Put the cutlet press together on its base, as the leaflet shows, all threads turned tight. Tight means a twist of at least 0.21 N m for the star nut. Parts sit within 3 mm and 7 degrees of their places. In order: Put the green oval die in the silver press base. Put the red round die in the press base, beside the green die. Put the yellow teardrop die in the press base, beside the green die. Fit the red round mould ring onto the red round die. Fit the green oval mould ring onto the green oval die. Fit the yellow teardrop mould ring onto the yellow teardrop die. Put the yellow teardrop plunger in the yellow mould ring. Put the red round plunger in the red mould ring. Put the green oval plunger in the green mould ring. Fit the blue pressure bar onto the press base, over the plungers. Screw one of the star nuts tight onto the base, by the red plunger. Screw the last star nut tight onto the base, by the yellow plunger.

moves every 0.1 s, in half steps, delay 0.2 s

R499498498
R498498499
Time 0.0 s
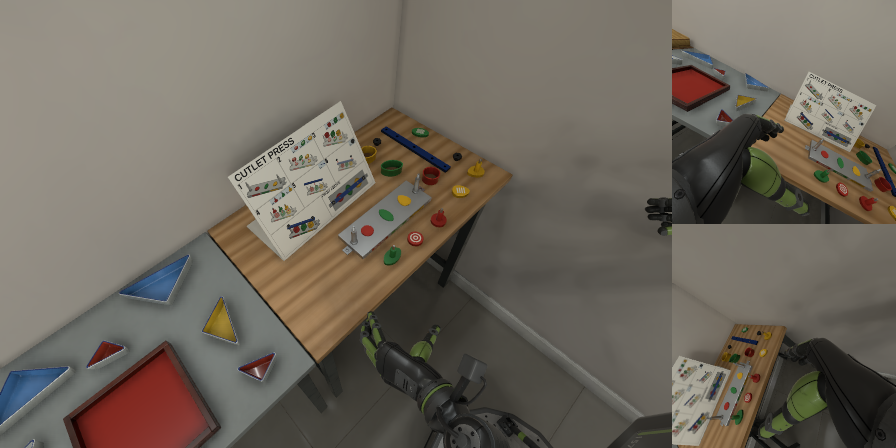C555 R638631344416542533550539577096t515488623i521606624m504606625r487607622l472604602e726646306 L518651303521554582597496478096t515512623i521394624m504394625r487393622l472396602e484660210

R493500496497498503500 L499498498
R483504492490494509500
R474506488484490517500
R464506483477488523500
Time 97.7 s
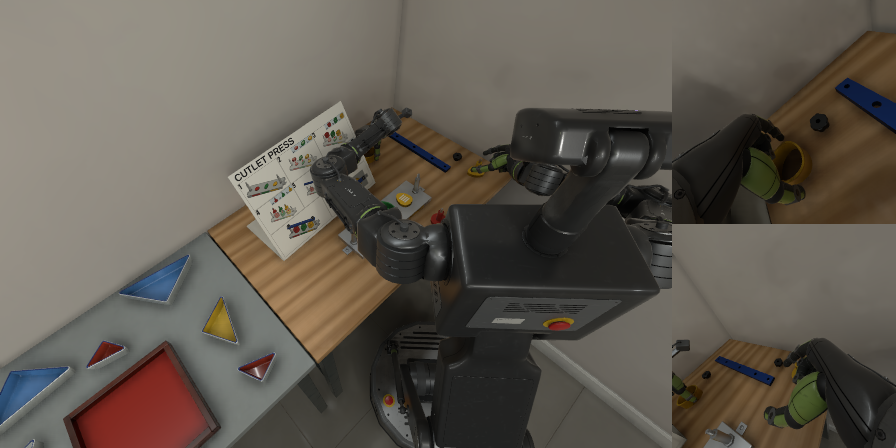C555 R592677430440564548563500578044t515506624i515587625m506543574r490540566l478539560e677670377 L515710483500600500559500419050t515497625i516409625m506457574r490460566l479461559e483655400

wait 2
Lt500497500i500505500
hold
Li500505500
Lt500497500i500505500
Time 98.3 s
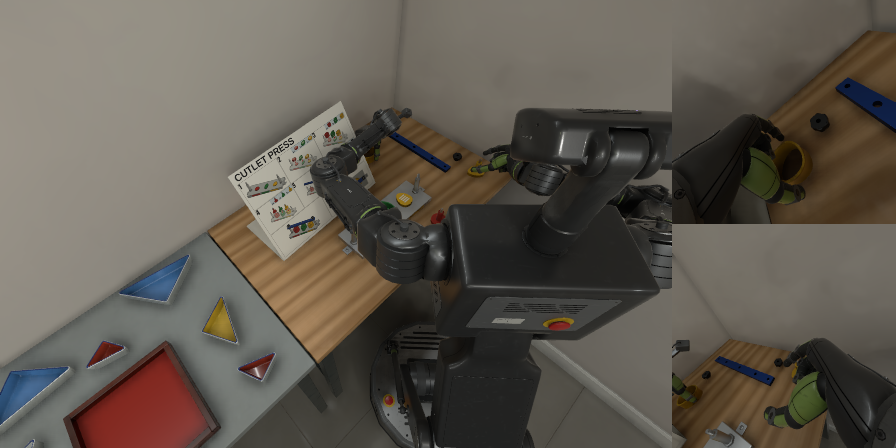C555 R592677430440564548563500578044t515506624i515587625m506543574r490540566l478539560e677670377 L514710483500600500559500419049t515497625i516410625m506457574r490460566l479461559e483655400

Li499505500
Lt499497500i499505500
Lt500497500i500505500
Li500505500
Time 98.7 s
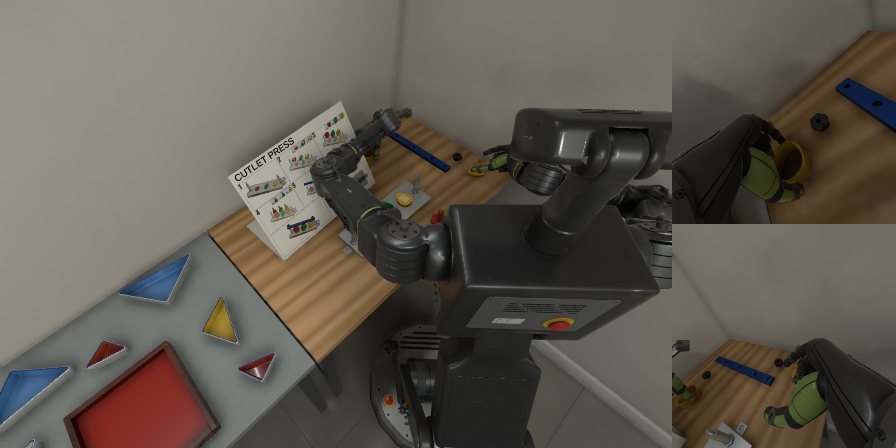C555 R592677430440564548563500578044t515506624i515587625m506543574r490540566l478539560e677670377 L514710483500600500559500419043t515494625i516416625m506457574r490460566l479461559e483655400

Lt500497500i500501500
Li500504500
Lt500492499i501508499m500500497r500499498l500499498
Lt501488499i502514498r500500497l501500497
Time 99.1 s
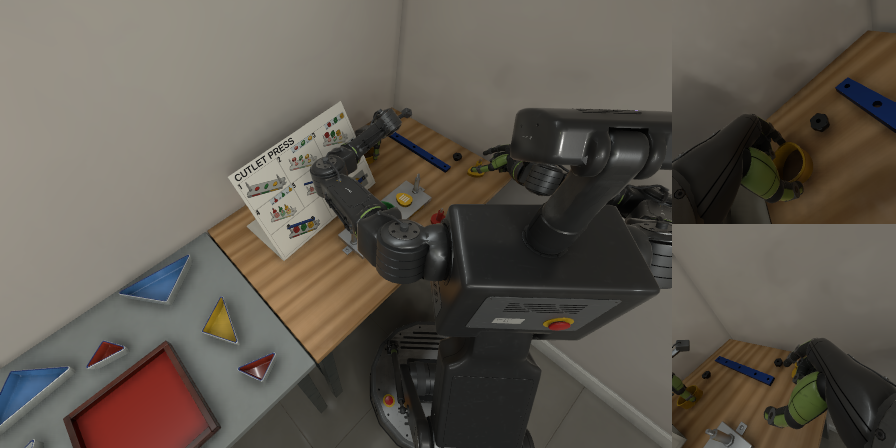C555 R592677430440564548563500578044t515506624i515587625m506543574r490540566l478539560e677670377 L514710483500600500559500419038t515491625i515420625m506457574r490460566l479461559e483655400

Li501512498m500500497r500500497l501500497
Lt501486499i501514498m500500497r500500497l501500498
Lm500500497r500500497l500500498
Lm500500497r500500497l500500498
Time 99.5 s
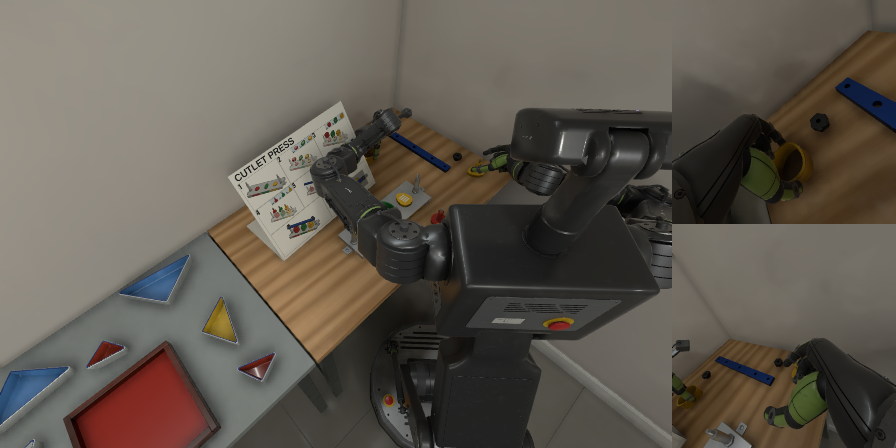C555 R592677430440564548563500578044t515506624i515587625m506543574r490540566l478539560e677670377 L514710483500600500559500419036t515491624i515422625m506456571r490460563l479461556e483655400

Lm500500497r500500497l500500498
L499494498
L501472498m500500497r500499497l500499498
L501444496500502500500
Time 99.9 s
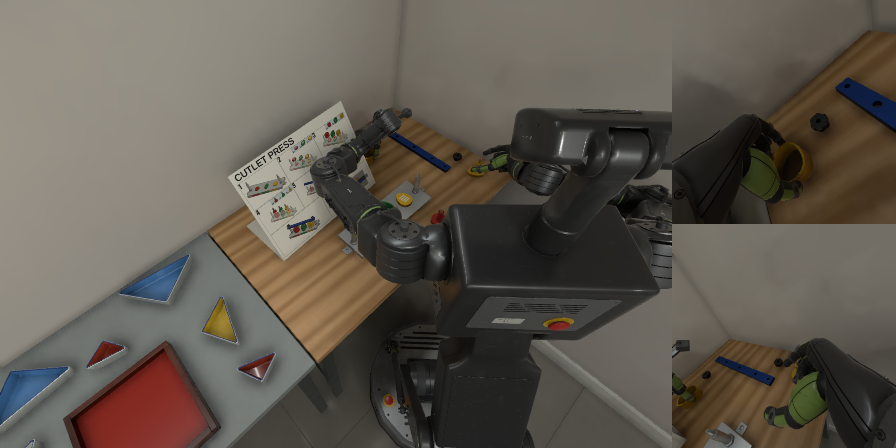C555 R592677430440564548563500578044t515506624i515587625m506543574r490540566l478539560e677670377 L514710483500600500559500419036t515490624i515422625m506456567r490460560l479461554e483655400

L504416491500506500500
L506398486500510500500m500499498r500499499l500499499e481452499
L511392478500518500500
L513394472500524500500
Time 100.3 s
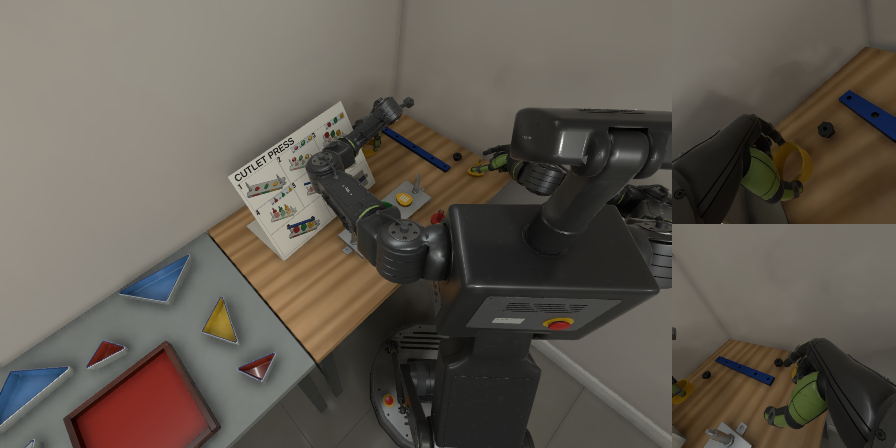C555 R592677430440564548563500578044t515506624i515587625m506543574r490540566l478539560e677670377 L515700482500600500558500418036t515490624i515422625m506456565r490459557l479460552e481651400

L515402465500530500500r499499499l500499499
L520412459500536500500
L521428457500538500500
L519440457499538498500
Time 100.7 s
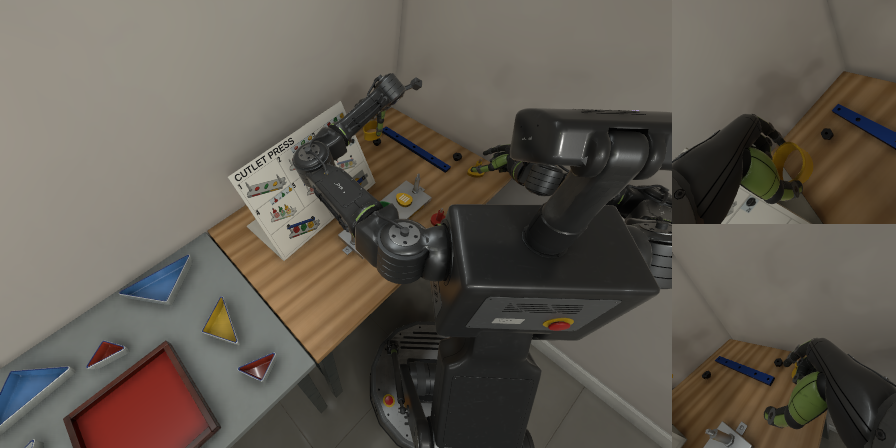C555 R592677430440564548563500578044t515506624i515587625m506543574r490540566l478539560e677670377 L518675476499600501539501408037t515490624i515422625m506455563r490458557l478458551e475641398

L519452457498538499500e474478482
L521458455500538500500
L521468455500538500500
L521474457500538500500
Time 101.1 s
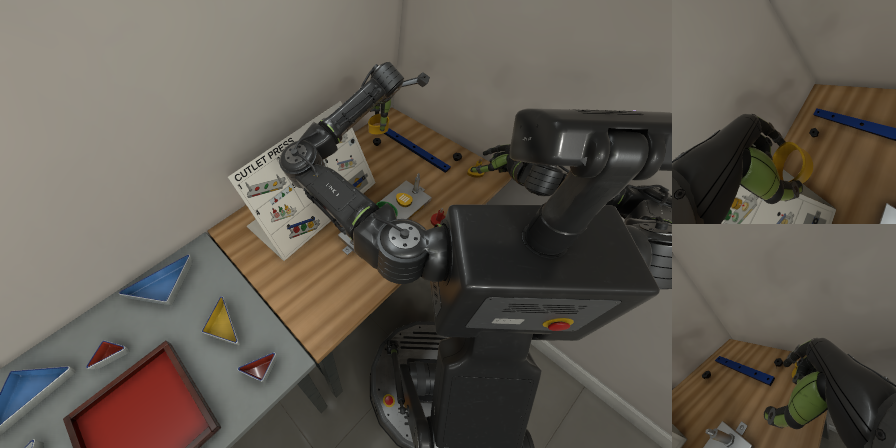C555 R592677430440564548563500578044t515506624i515587625m506543574r490540566l478539560e677671377 L522663466500600500511500401037t515490624i515422625m506455563r490458556l478458551e469636394

L519482457500536500500
L521486457500536500500
L521492457498538501500
L521496457500538500500
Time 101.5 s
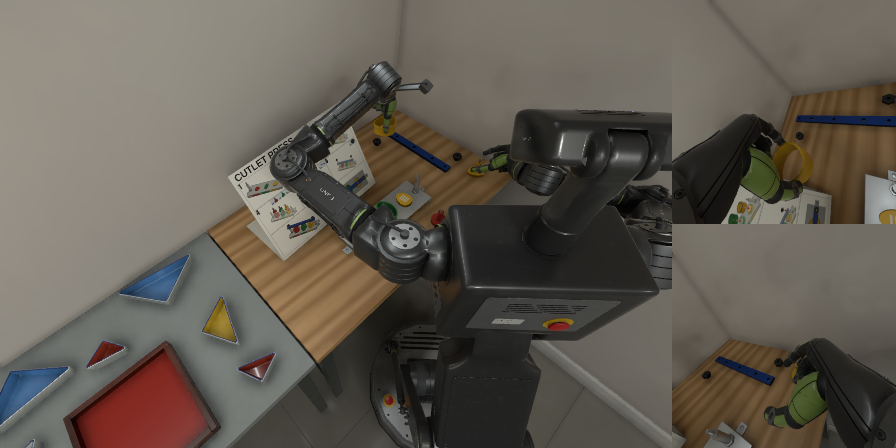C555 R592677430440564548563500578044t515506624i515587625m506543574r490540566l478539560e677671377 L526659457500600501483501401037t515490624i515422625m506455563r490458556l478458551e464635389

L519502455499538498500
L519508455499538498500
L521514457500538500500
L521518457500536500500
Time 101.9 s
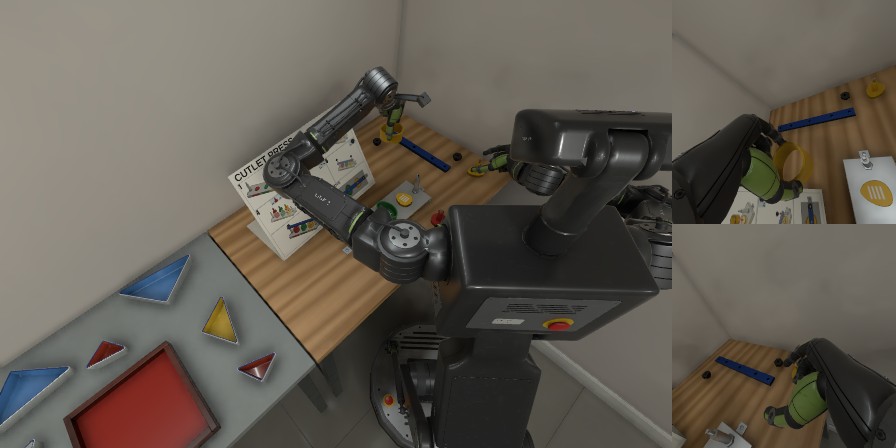C555 R592677430440564548563500578044t515506624i515587625m506543574r490540566l478539560e677671377 L530659449500600501459501409037t515490624i515422625m506455563r490458556l478458551e460636386

L521526457500538500500
L519532457500538500500
L519544457498536501500
L521556457500538500500e489520484
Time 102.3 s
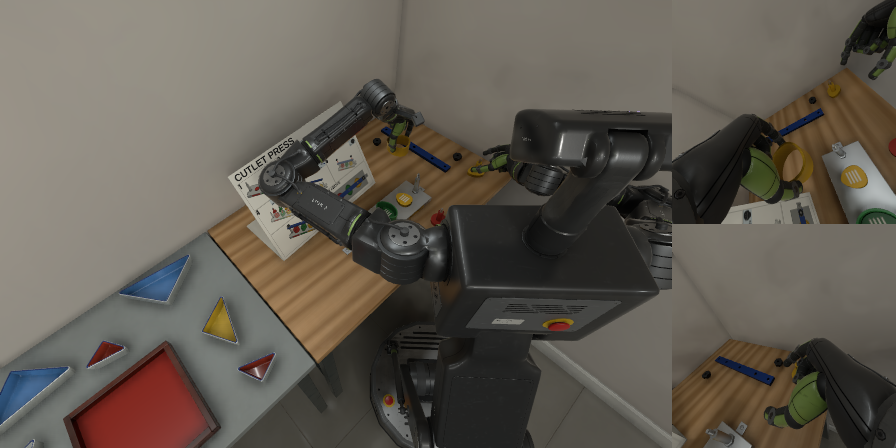C555 R592677430440564548563500578044t515506624i515587625m506543574r490540566l478539560e677671377 L534663440500600501435501424037t515490624i515422625m506455563r490458556l478458551e458639382

L520572459500536500500e489522482
L518584460500534500500
L516596467500528500500
L512600476500520500500
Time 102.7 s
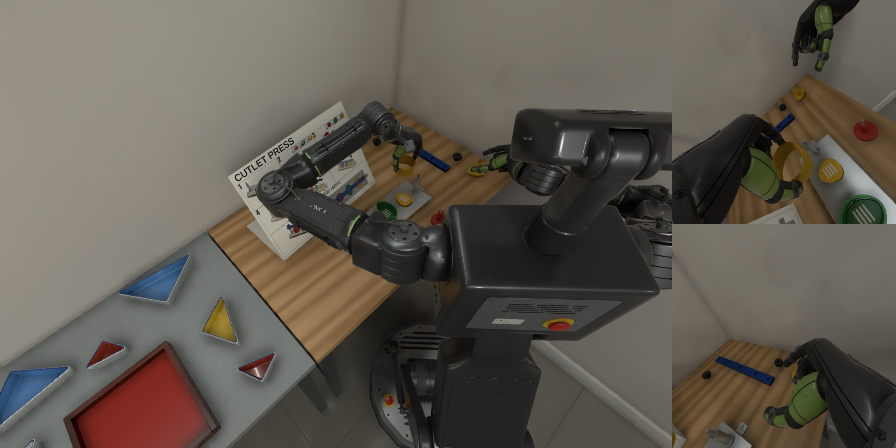C555 R592677430440564548563500578044t515506624i515587625m506543574r490540566l478539560e677670377 L538676431500600501416501445037t515490624i515422625m506455563r490458556l478458551e455644379

L506582486500510500500
L502558493500504500500
L501530498
hold
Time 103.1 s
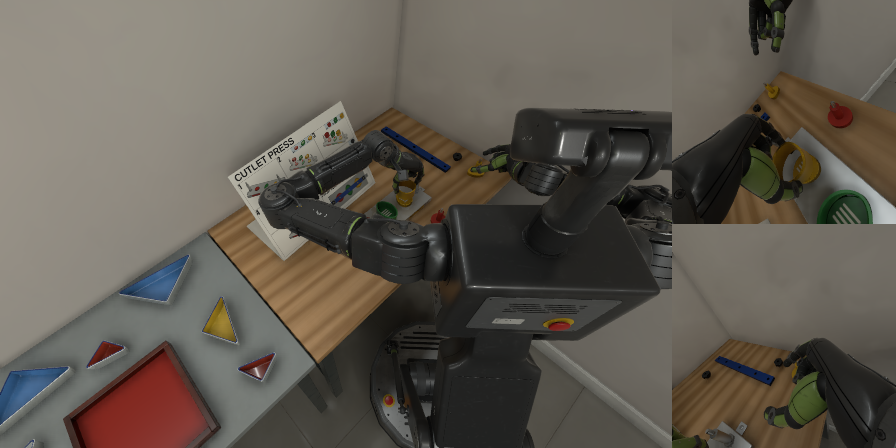C555 R592677430440564548563500578044t515506624i515587625m506543574r490540566l478539560e677670377 L541697426501600500409501460037t515490624i515422625m506455563r490458556l478458551e455651376

Lt502486499r500499499
hold
hold
L503500495
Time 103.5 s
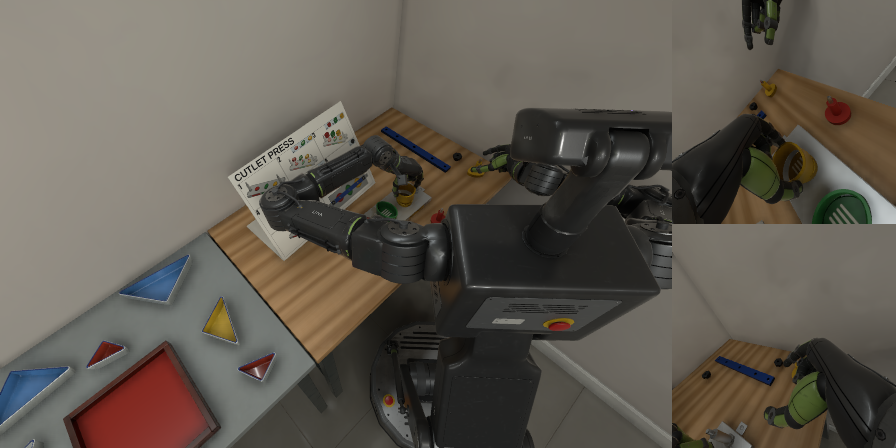C555 R592677430440564548563500578044t515506624i515587625m506543574r490540566l478539560e677670377 L541700426501600500408501460037t515490624i515422625m506455563r490458556l478458551e455653376

L504504493
L502508493
L501508496500502500500
L501508498
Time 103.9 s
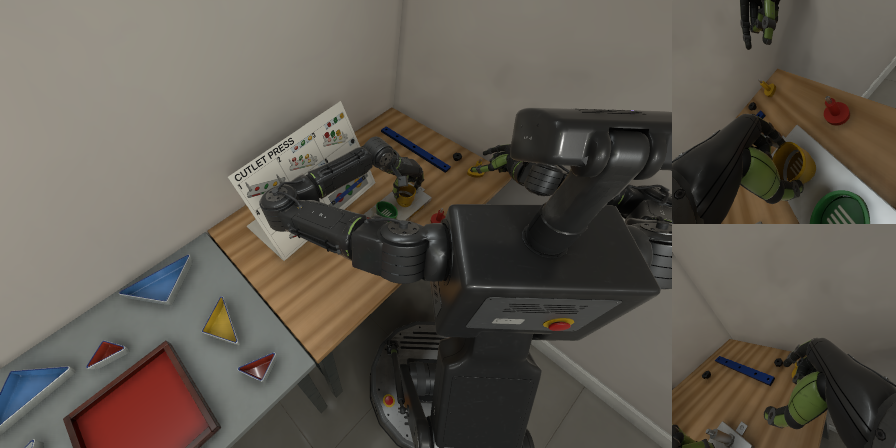C555 R592677430440564548563500578044t515506624i515587625m506543574r490540566l478539560e677670377 L541701425501600500408501460037t516490624i515422625m506455563r490457556l478458551e455653376

L502508499
L502510499
L501510498
L501508498
